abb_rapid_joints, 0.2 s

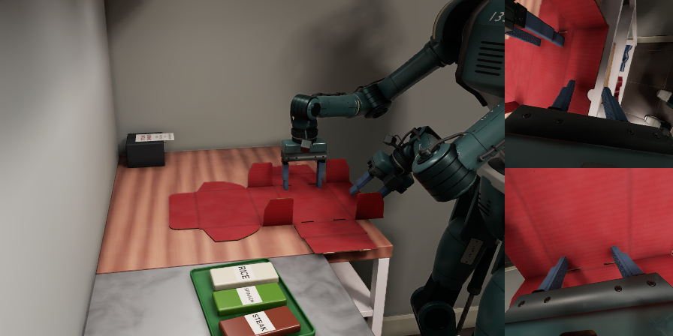R joints 40 26 -50 89 45 -98 -55, 469 -157 15, 0 -1 -100, 99 13 0, 80. L joints 49 8 -105 109 4 -83 23, 322 -91 7, 59 -27 -76, -81 -11 -58, 50. Torso joints 490. Base. Camera 655 1067 508, -4 -94 -34, -100 4 0
T_ROB_R: MoveAbsJ [39.7,25.9,-49.8,88.8,45.2,-98.3,-54.5], vmax, fine, tool0;
T_ROB_R: g_MoveTo 80.3;
T_ROB_L: MoveAbsJ [48.9,8.1,-105.3,108.9,4.5,-82.9,22.8], vmax, fine, tool0;
T_ROB_L: g_MoveTo 50.2;
Set_torso [490.3];
Set_base [0.0,0.0,0.0];

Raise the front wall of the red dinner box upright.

T_ROB_R: MoveAbsJ [38.9,25.6,-50.3,87.5,44.8,-97.2,-54.6], vmax, fine, tool0;
T_ROB_R: g_MoveTo 80.4;
T_ROB_L: MoveAbsJ [49.4,8.4,-104.6,108.8,5.3,-82.4,22.4], vmax, fine, tool0;
Set_base [0.1,-0.2,0.0];
